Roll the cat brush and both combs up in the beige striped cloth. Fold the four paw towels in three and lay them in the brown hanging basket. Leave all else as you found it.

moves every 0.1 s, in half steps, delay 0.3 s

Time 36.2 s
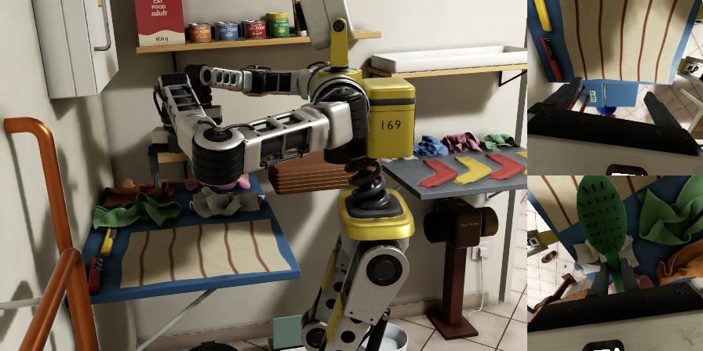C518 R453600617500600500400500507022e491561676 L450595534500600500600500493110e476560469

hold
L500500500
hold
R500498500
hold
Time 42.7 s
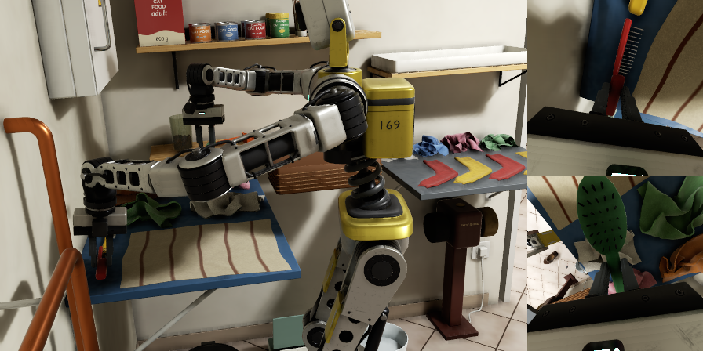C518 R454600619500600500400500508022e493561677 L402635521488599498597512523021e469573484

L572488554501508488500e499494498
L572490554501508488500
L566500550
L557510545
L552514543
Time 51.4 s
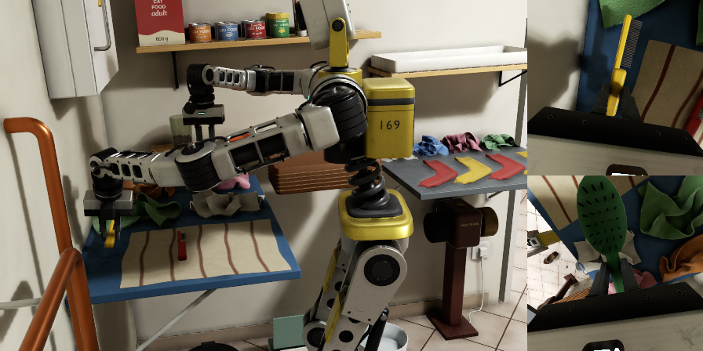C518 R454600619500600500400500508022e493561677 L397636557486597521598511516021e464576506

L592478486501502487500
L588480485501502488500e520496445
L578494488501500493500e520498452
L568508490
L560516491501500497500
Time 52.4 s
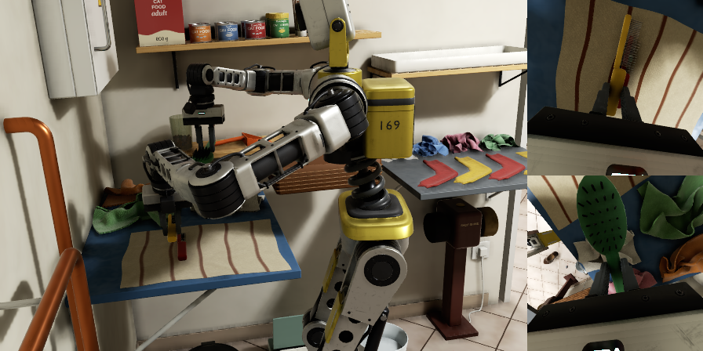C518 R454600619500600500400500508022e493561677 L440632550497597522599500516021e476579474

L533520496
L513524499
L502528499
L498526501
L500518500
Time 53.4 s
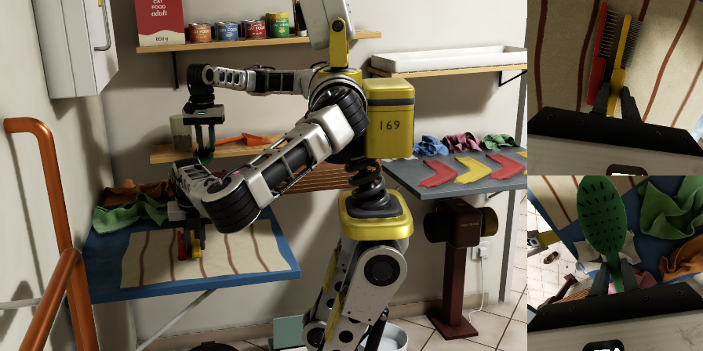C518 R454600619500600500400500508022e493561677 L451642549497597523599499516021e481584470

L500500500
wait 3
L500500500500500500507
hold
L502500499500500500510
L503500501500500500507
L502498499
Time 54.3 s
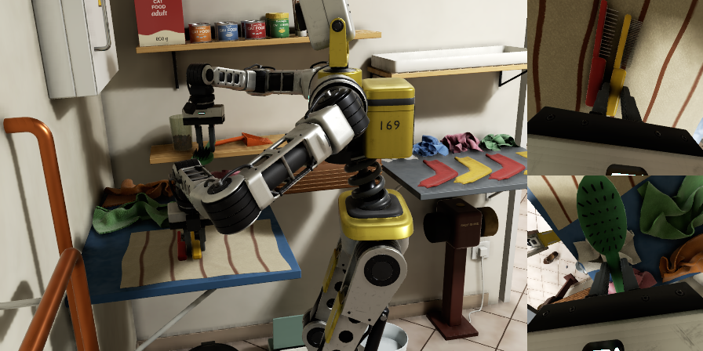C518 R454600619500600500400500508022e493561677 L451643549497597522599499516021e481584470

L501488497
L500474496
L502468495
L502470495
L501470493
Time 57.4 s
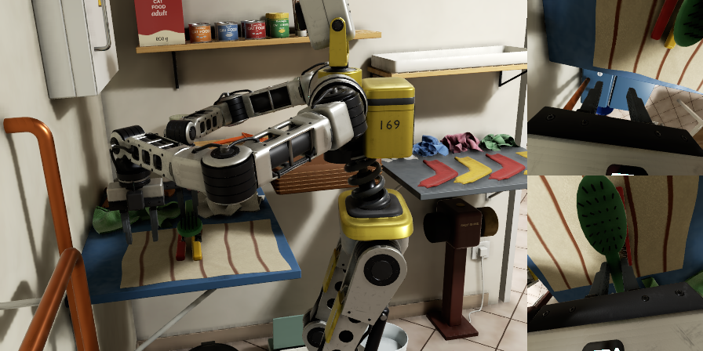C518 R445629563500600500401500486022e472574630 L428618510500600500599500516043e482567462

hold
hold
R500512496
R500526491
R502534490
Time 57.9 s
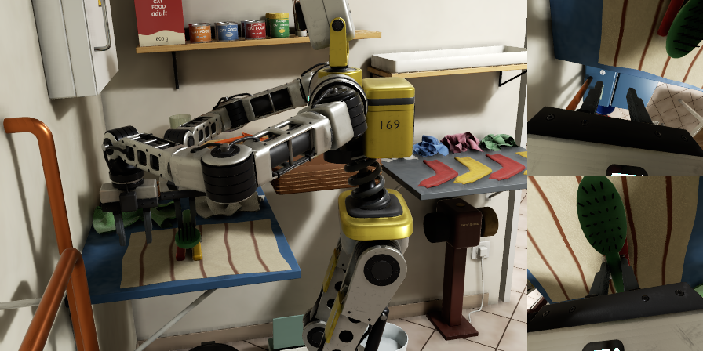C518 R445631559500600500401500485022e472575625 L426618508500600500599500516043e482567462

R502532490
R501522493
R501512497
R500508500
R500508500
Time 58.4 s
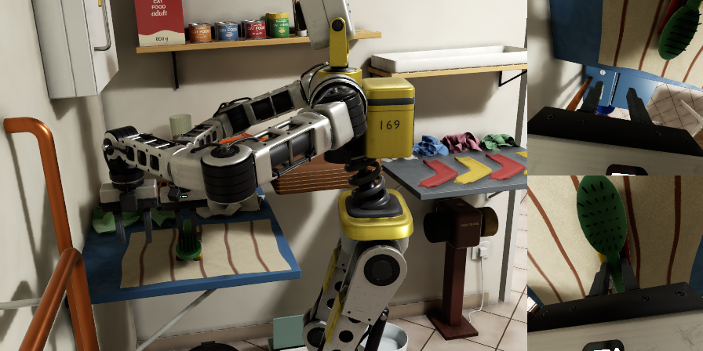C518 R445639556500600500401500485022e473579622 L426618508500600500599500516043e482567462

hold
R501504502
hold
hold
hold
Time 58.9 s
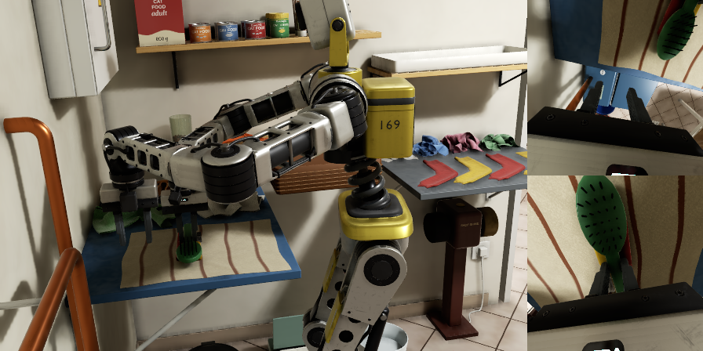C518 R445640556500600499401500485022e474580623 L426618508500600500599500516043e482567462

hold
R500502500502500499510
R500502500502500499505
hold
hold
R500500500500500500514
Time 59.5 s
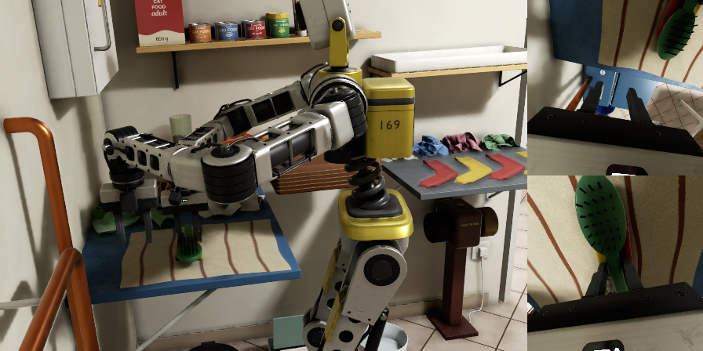C518 R445640556500600499401500485031e474580623 L426618508500600500599500516043e482567462

hold
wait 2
R500498500
R499484503
R499470503
R499466503
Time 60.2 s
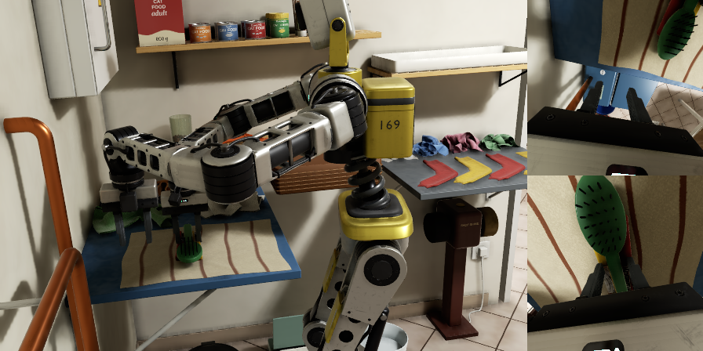C518 R445640556500600500401500485040e474580622 L426618508500600500599500516043e482567462

R500466504
R500466504
R496466506
R478470520
R458476538
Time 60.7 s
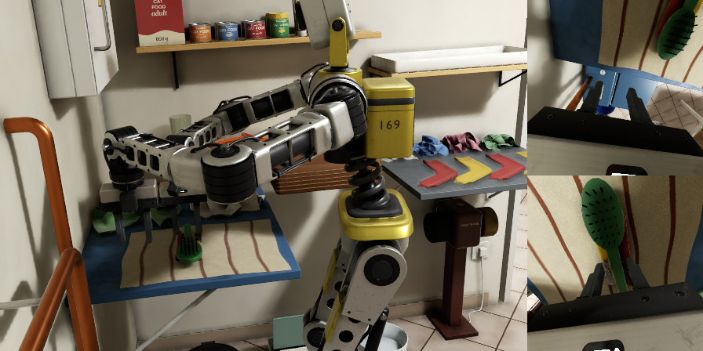C518 R445634557500600500401500485040e473577624 L426618508500600500599500516043e482567462

R446480550e494478522
R446480550500500500503e494474522
R447478548e497478517
R447478548
R447478549
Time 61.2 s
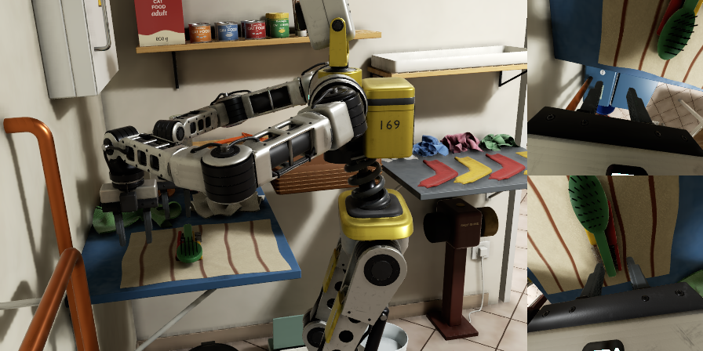C518 R437626564500600500401500485040e472572628 L426618508500600500599500516043e482567462

R447480549
R445478548
R450480544
R471488528
R491496509
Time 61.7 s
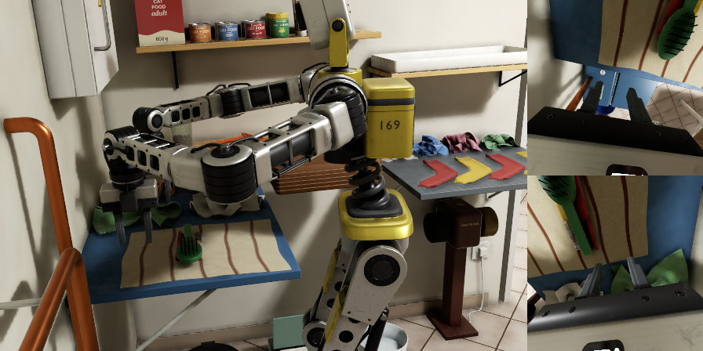C518 R423620577500600500401500485043e471567631 L426618508500600500599500516043e482567462

R498500501
hold
hold
R499500503 L499500503 B500500502
R498500505 L496500506 B499500505
R497500508 L492500508500502500500 B498500508
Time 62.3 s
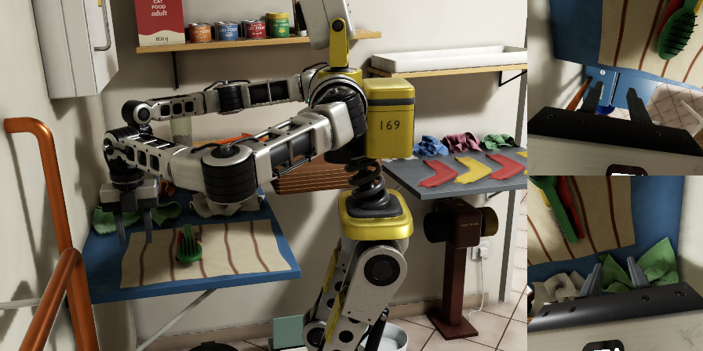C518 R416618584500600500401500485043e471565631 L426618508500600500599500516043e482567462

R498500510500502500500 L490500511 B497500511
R496500515500504500500 L487500515500504500500 B497500514
R495500519500504500500 L484500518500504500500 B496500516
R493500525500506500500 L481500521500506500500 B496500518
R493500529500506500500 L479500527500506500500 B495500520
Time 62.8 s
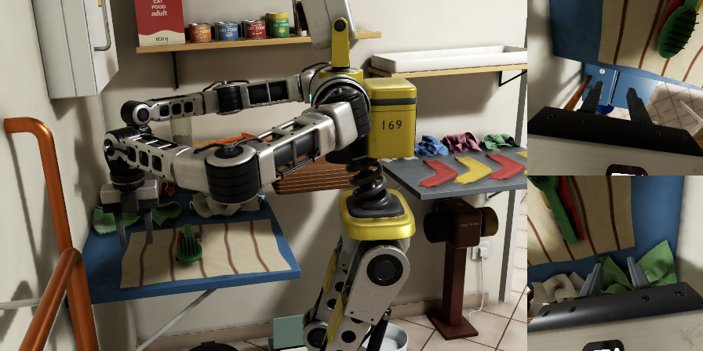C518 R416618582500600500401500483043e470565629 L427618506500600500599500517043e484567462

R495500533500506500500 L476500530500506500500 B495500522
R494500536500508500500 L475500533500508500500 B495500522
R493500538500508500500 L471498534500508500500 B495500522
R494500542500508500500 L470500537500508500500 B495500522
R494500542500508500500 L473500538500508500500 B495500522
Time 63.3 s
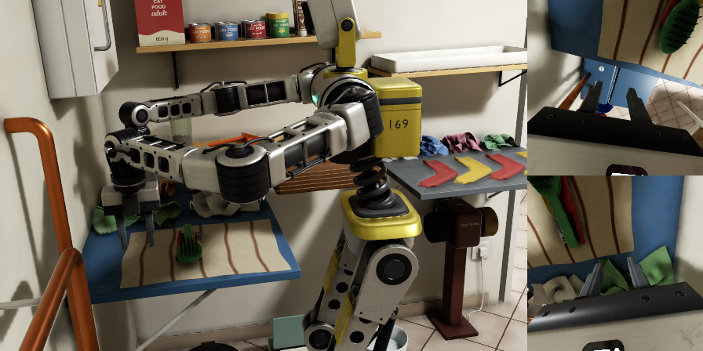C518 R415618579500600500402500481043e469565628 L428618504500600500598500519043e487567463

R496500541502508499500 L475500537501508502500 B495500520
R495500539502508499500e502494530 L474500535501508502500e476492535 B495500518
R497500538500508500500 L476500535500508500500 B496500516
R497500534500508500500 L478498534500508500500 B497500514
R498502529500506500500 L481500530500506500500 B498500511
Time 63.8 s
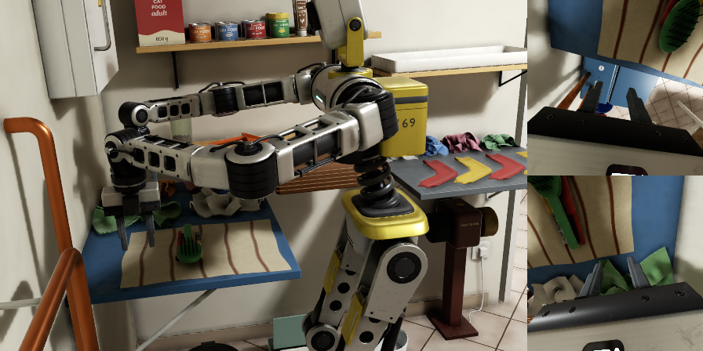C518 R416618579500600500402500481043e467566629 L428618503500600500598500519043e491567468

R499500527500504500500 L484500524500506500500 B498500508
R500500524500504500500 L489500520 B499500504
R502500519500504500500 L492500517499504503500
R501500513500504500500 L493500514
R501500508 L495500509500502500500
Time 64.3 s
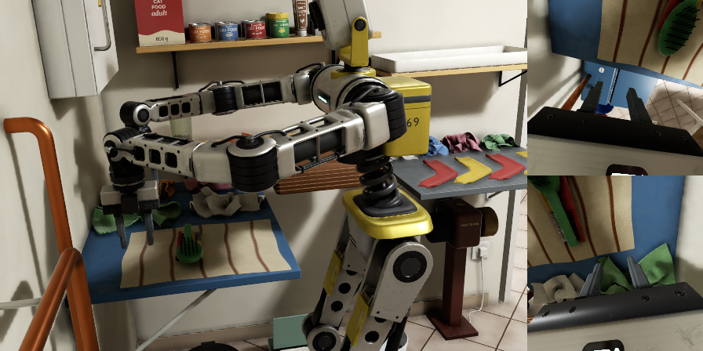C518 R416617581500600500402500482043e466565632 L427618506501600500599499517043e492566473

R500500504
R501500502
hold
hold
R493518494 L491518510
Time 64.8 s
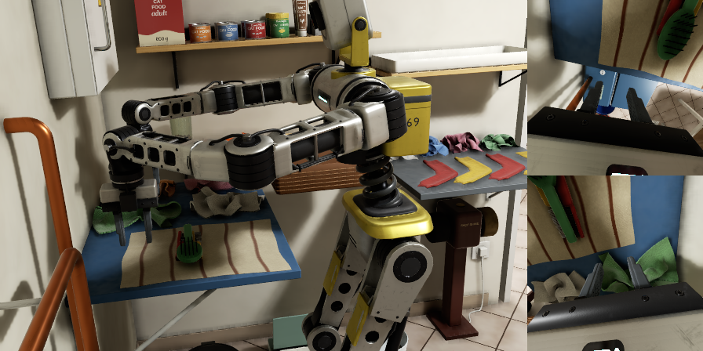C518 R416617584500600500401500484043e467565635 L426618508500600500599500515043e490566476

R485536487500500500496 L483536521500500500496
R482544484 L481544526
R481542487500500500497 L481542526500500500497
R483542486 L483542525
R484540488 L482540523
R490524491 L489526514
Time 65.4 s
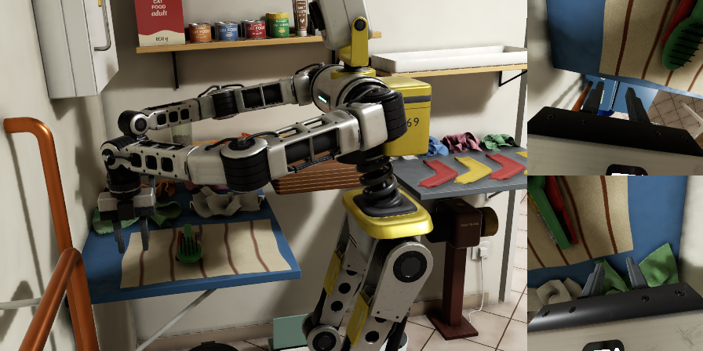C518 R413625581500600500401500484036e467568631 L423625513500600500599500515036e488568480

R497508497
hold
hold
R497514499 L498514501
R496528500 L497528499
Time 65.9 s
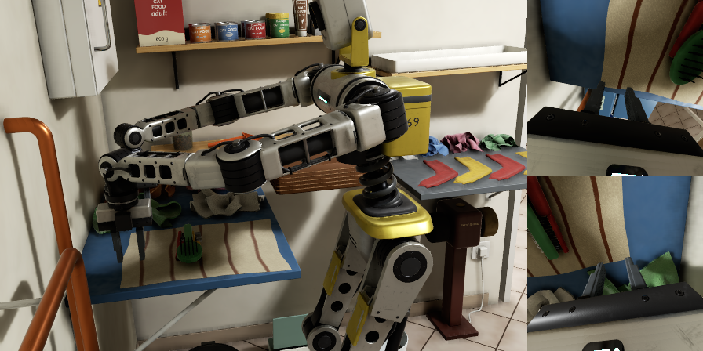C518 R410631579500600500401500484036e467571624 L420631516500600500599500515036e486572488

R495536498 L496536500
R493534499 L496536500
R496534500 L497534499
R496532500 L497532499
R496524500 L498524501
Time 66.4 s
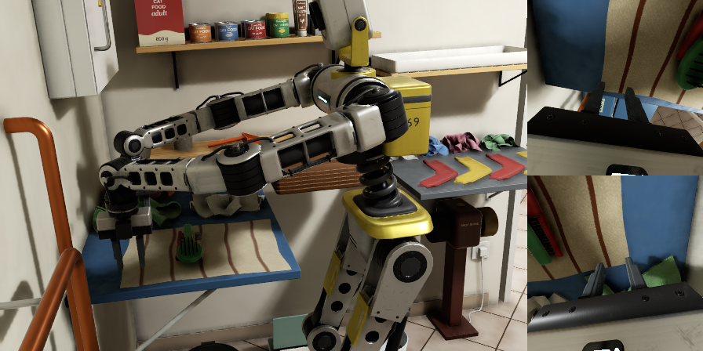C518 R409638579500600500401500484036e467574621 L419638516500600500599500515036e486574491

R499514498 L498512501
R500508500 L500506500
R501506502 L500506500
R500506500 L500508500
R500506500 L500508500
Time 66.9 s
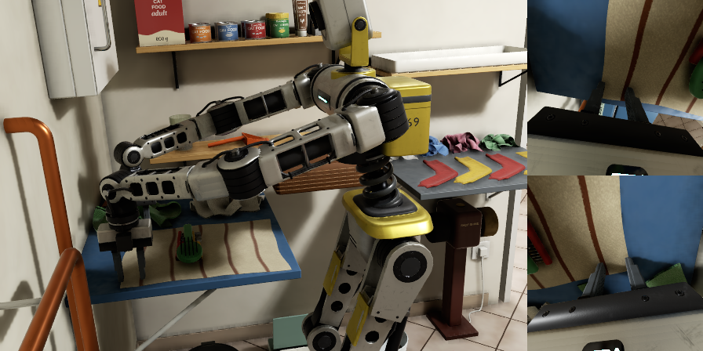C518 R409643579500600500401500484036e468576618 L419643516500600500599500515036e486577493

R500504500
L500502500
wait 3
R500502500500500500494 L500502500500500500494
hold
hold
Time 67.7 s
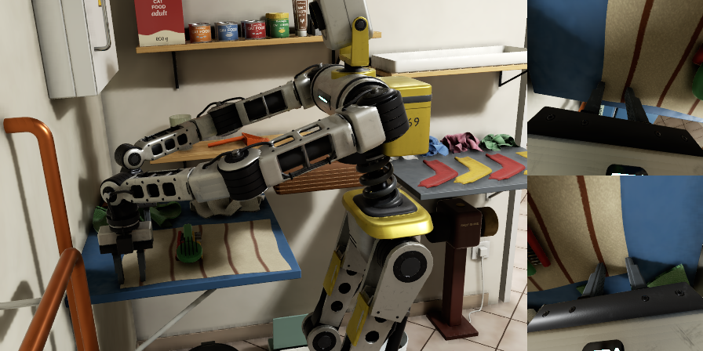C518 R409645579500600500401500484036e468577618 L419645516500600500599500515036e486577494

hold
R500502500500500500495 L500502500500500500494
hold
hold
hold
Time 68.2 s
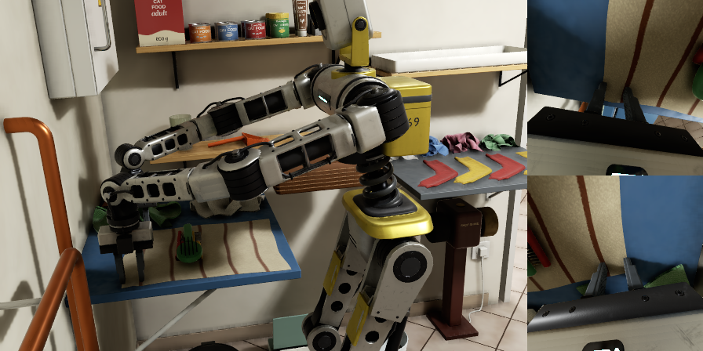C518 R409645579500600500401500484031e468577618 L419645516500600500599500515030e486577494

R498502501500500500494 L500502500500500500495
hold
hold
hold
R500502500500500500495 L500502500500500500495
hold
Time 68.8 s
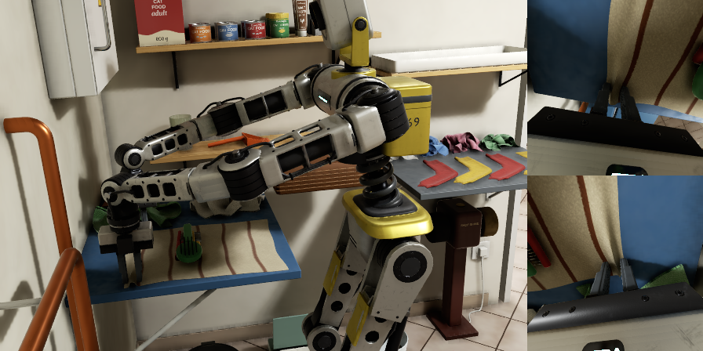C518 R409645579500600500401500484020e468577618 L419645516500600500599500515020e486577493

hold
hold
R500502500500500500495 L499502498500500500495
hold
hold
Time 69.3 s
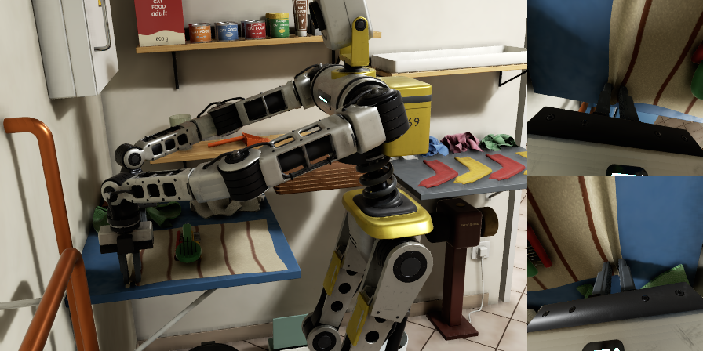C518 R409645579500600500401500484015e468577618 L419645516500600500599500515015e486577493

hold
R498502501500500500497 L500502500500500500497
hold
R500502500500500500504
hold
R500502500500500500495
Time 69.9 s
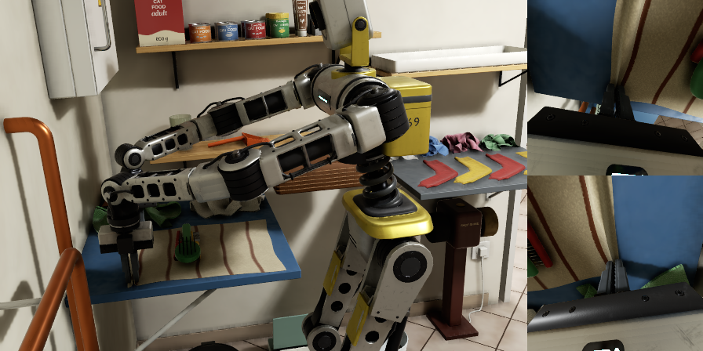C518 R409645579500600500401500484004e468577618 L419645516499600500599501515005e486577493

hold
hold
hold
hold
hold
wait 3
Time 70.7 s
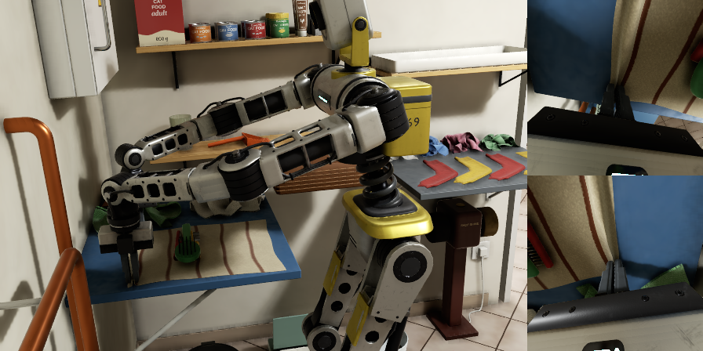C518 R409645579500600500401500484002e468577618 L419645516499600500599501515005e486577493

hold
hold
hold
hold
hold
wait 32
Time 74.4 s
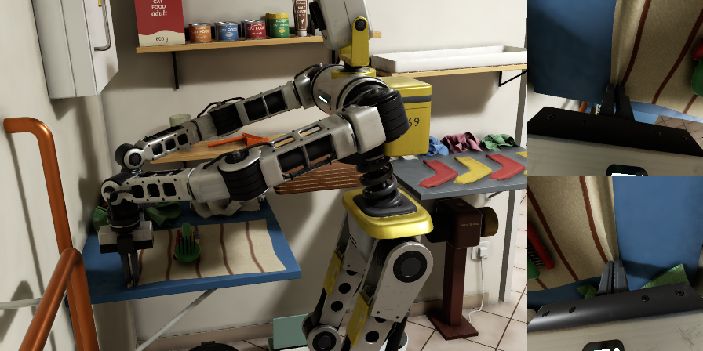C518 R409645579500600500401500484002e468577618 L419645516499600500599501515005e486577493

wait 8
R503480501 L502482499
R507460501 L506462499
R512454501499500507500e494478546 L512454501499500507495
R519460503498500514500 L517460503498500514500e515484441
R521464504497500519500 L519464503497500519500
R521466502497500519500 L521466504497500519500
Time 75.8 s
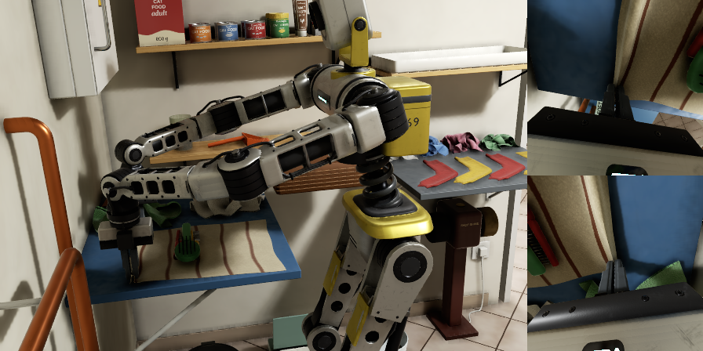C518 R410639579499600500401499484002e467574624 L420640516499600500599501515003e487576488

R525468502498500521500 L526468504498500521500
R530472504498500525500 L530470504498500525500
R535472504496500526500 L533472505497500528500
R537474504496500526500 L535472504497500528500
R537480505497500528500 L539480505496500526500
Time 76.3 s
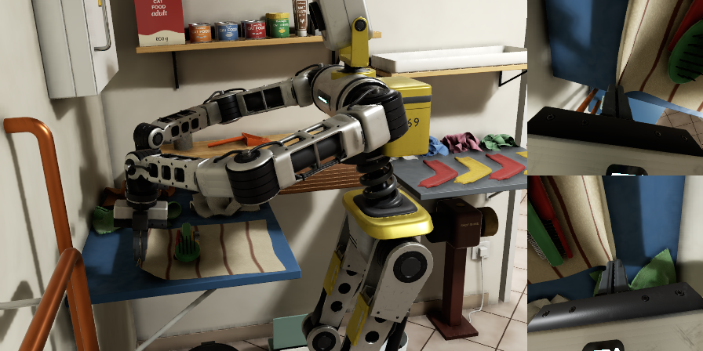C518 R415631580483598498403483485002e469572638 L425631517483598497597517515002e492573475

R541488504497500528500 L542488506496500526500
R544492505496500526500 L543492507496500526500
R539492505496500526500 L540492506496500526500
R523494503 L524496505498500516500
R509500500500500504500
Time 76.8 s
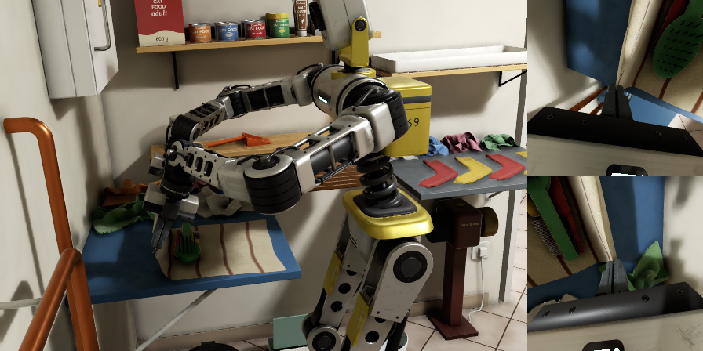C518 R425625581458591495410458486002e473572651 L435625518458591494590542514002e500573463

hold
L500500500
hold
hold
hold
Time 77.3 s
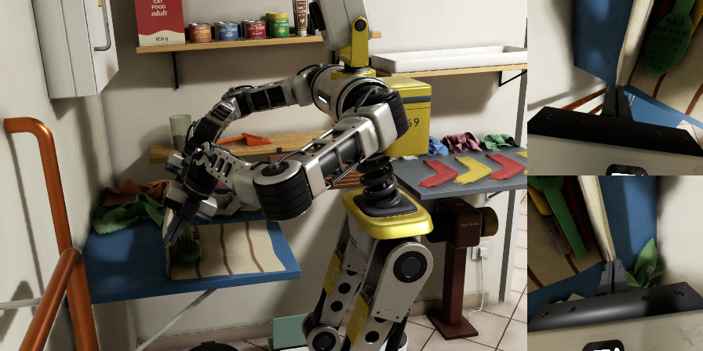C518 R431624582448585493416447487002e476573656 L440624519448585493584553514002e504574460

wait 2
R512502501500498509500 L509502500500500509500
R523506503498500516500 L521506502497500517500
R528508505497500519500 L528508503495500519500
R528506505497500519500 L526508504497500519500
R526508504497500519500 L523508503497500519500
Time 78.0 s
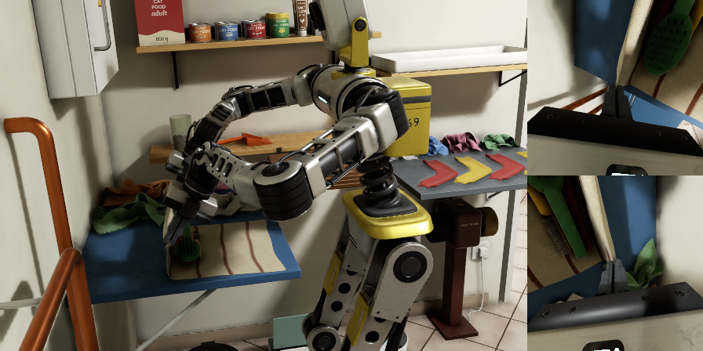C518 R431624582446584493417445486002e476573656 L441624519446584493583555514002e504575459

R526508504497500519500 L526508504497500517500
R526510504498500516500 L524510505498500516500
R523512503498500516500 L523514503498500516500
R522516501498500516500 L521516504498500516500e510514498
R522516501498500514500 L523516503498500516500
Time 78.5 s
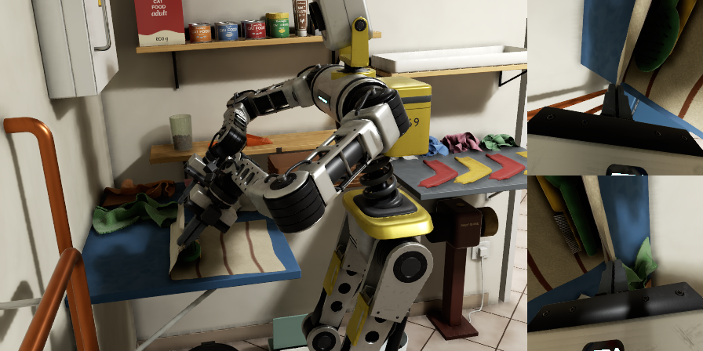C518 R439626583432573491428431488002e480578660 L448626520432573491572569512002e509579457

R521516504498500514500 L523516503498500514500
R521516504498500516500 L522518501498500514500
R521520502499500513500e508518499 L519522503497500512500
R521526502498500510500e507518497 L519526503499500512500
R519530503498500510500 L519528503500500509500
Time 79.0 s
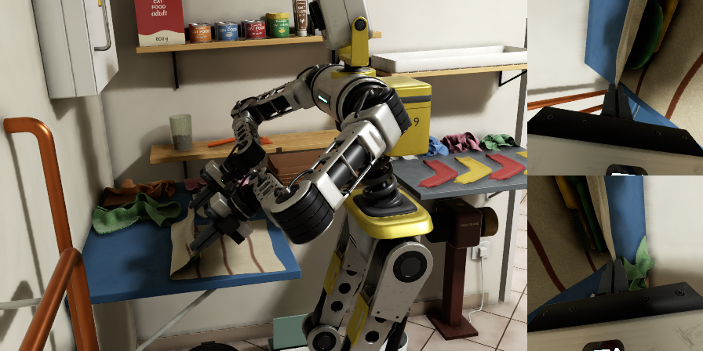C518 R445630584422562490439422489002e483584660 L454630521422562489561579511002e512584457

R517528503500500509500 L519528503499500507500
R510518502 L510516502
R503506501 L504506500499500503500
L499502498
hold
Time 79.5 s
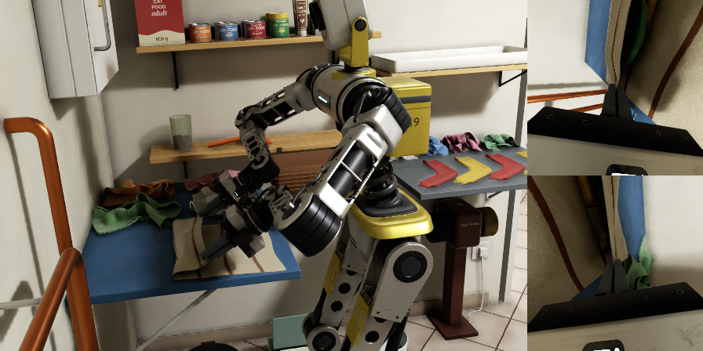C518 R451637584416553489447415490002e486590660 L460637522416553489553584510002e515591458

hold
R501500502500500500510 L502500499500500500510
R503500503500500500511 L504500500500500500511
R504500500
R504500500500500500507 L504500500500500500507
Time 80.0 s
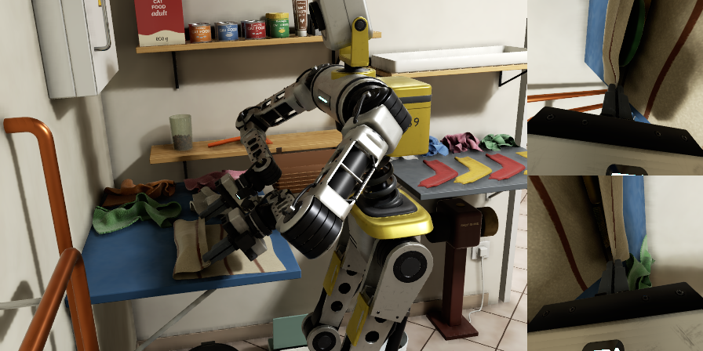C518 R451637584416553489447415490004e486590660 L460637522416553489552585509003e515591458

R504500500 L504500500
R507500501 L507500501
R518498501 L517498503
R528498503500500500504 L528496503500500500504
R533496505 L532494503
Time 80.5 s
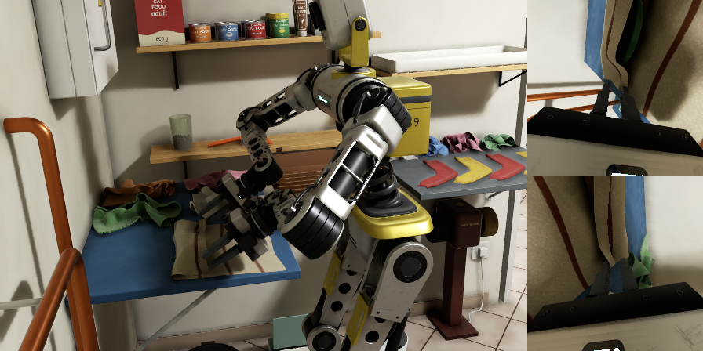C518 R452637585416553489447415490020e486590660 L461637522416553489552585509020e516591458

R533494505 L532494503501500497500
R528488503502502486500 L530490504502500484500
R525482502505502472504e488480503 L528482503502500471504
R526478504504500465500e485470505 L524478505504500465500
R528478503504500465500 L526478504504500465500
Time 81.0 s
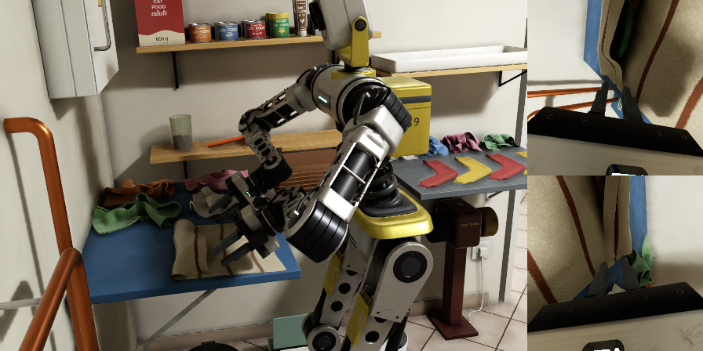C518 R459636586416553489447415491024e488592661 L467636523416553489552585510024e518593458

R528478503504500465500 L526478504504500465500e483472497
R525478502504500465503 L526478504504500465503
R519482503504500465500 L521482504504500465500
R512486503504500465500 L514484502504500465500
R510486502505500467500 L509486500505500467500
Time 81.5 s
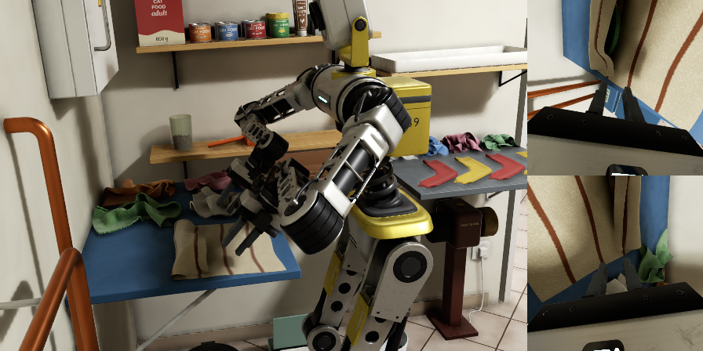C518 R466630586436576492425435488028e485586661 L475631524436576491575565512028e515587456

R509486500505500467503 L509486500505500467500
R509484500503500468500 L509486500505500467500
R510484502503500468500 L508484503503500468504
R510484502505500467500 L510484502503500468500
R511484500505500467500 L510484502505500467500
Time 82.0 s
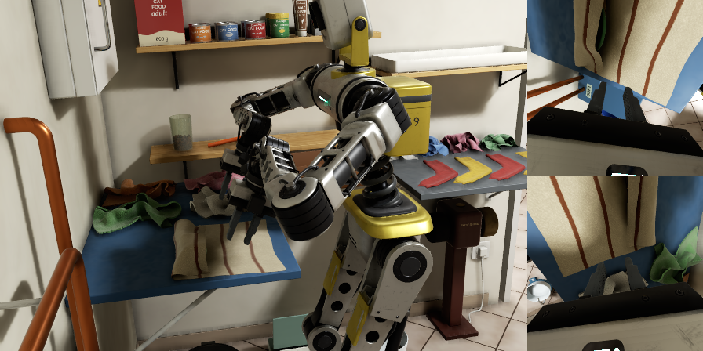C518 R469626587462592495409462485034e482580661 L479626524462592495591538514031e511581456

R511484500503500468500 L511484500505500467500
R509484500504500470503 L509482500504500470500
R505488502503500481500 L505488502503500481500
hold
hold
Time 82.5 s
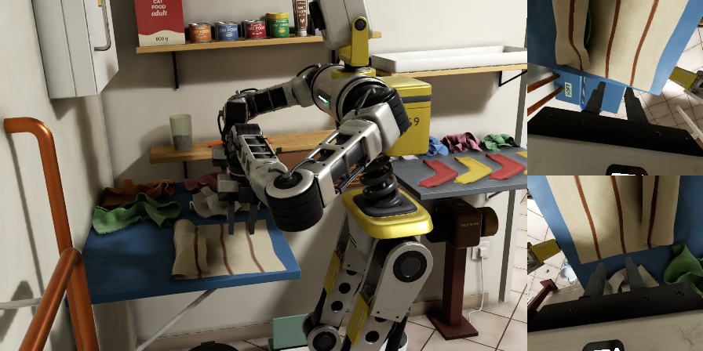C518 R472621587494600499401494485034e479576659 L481621524495600499599505515035e507577458

hold
hold
hold
R521522502 L523522503
R540542506 L545542504
R547550508 L555550506
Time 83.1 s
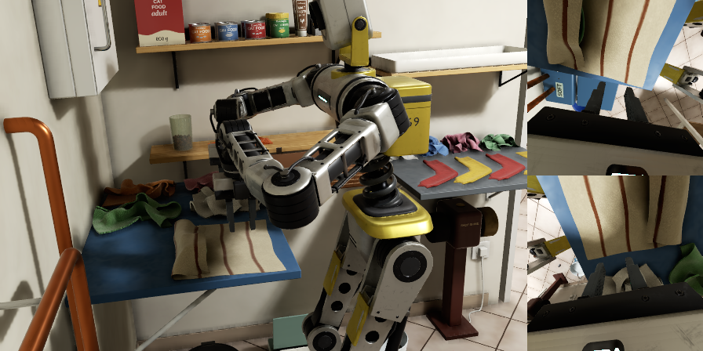C518 R473620587500600500401500484037e479576659 L482620525500600500599500515035e507577458

R547550508 L553548507
R547550508 L553550505
R545548508 L550548504
R528540505 L532542503
R510534502 L511534500
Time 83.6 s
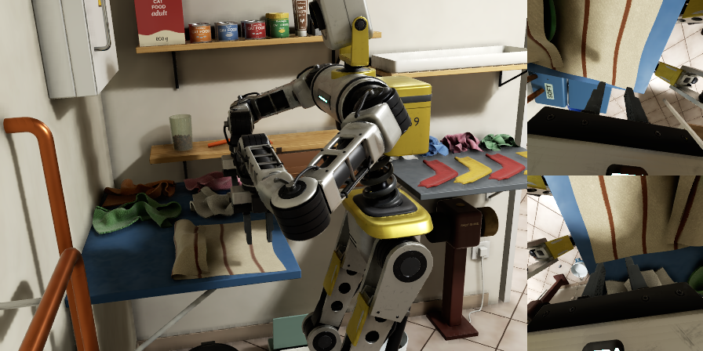C518 R482630589500600500401500484037e482581661 L492630526500600500599500515035e511583457

R500532500 L499532498
R499530498 L500530500
R500522500 L500522500
R500512500 L500512500
R498508501 L498508501
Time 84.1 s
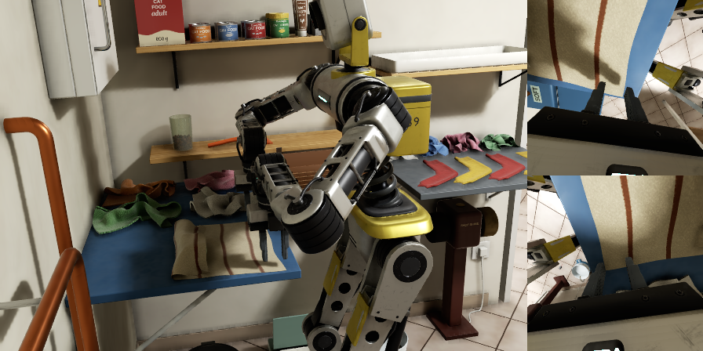C518 R488641590500600500401500485037e486587662 L499641526500600500599500515035e516588456

R500508500 L498508501
R500506500 L500506500
hold
R500502500499500498497
hold
